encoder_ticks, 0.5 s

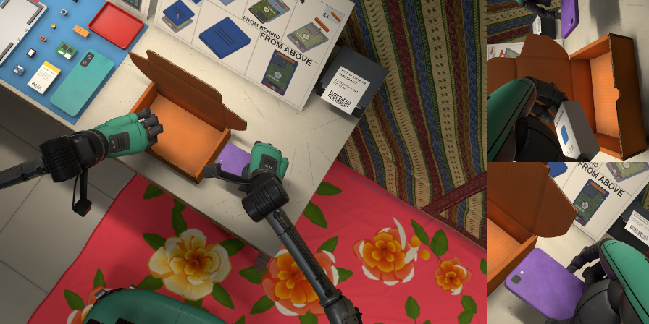R joints 63 42 -68 102 47 -67 62, 539 -89 110, -8 22 -97, 100 1 -8, 42, tips 16 8 124, 16 86 126, 7 45 63, -10 43 56, -22 42 51. L joints 45 52 -47 119 43 -65 -20, 516 157 159, 46 32 -83, -46 88 8, 65, tips 15 -7 125, 21 -87 126, 4 -86 125, -12 -82 122, -28 -83 109. Torso joints 299. Base. Camera 262 -172 1237, 25 9 -97, 35 -94 1
2761,2526,1277,3206,2582,1288,2751,42,16,8,124,16,86,126,7,45,63,-10,43,56,-22,42,51,2563,2636,1515,3406,2535,1304,1825,65,15,-7,125,21,-87,126,4,-86,125,-12,-82,122,-28,-83,109,299,0,0,2048

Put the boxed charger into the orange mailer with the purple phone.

2760,2530,1278,3204,2586,1292,2747,28,18,31,122,17,64,123,7,45,63,-11,43,55,-21,41,51,2566,2629,1512,3403,2532,1299,1826,50,15,-26,123,21,-76,126,4,-77,124,-12,-82,122,-28,-83,109,299,0,82,1962
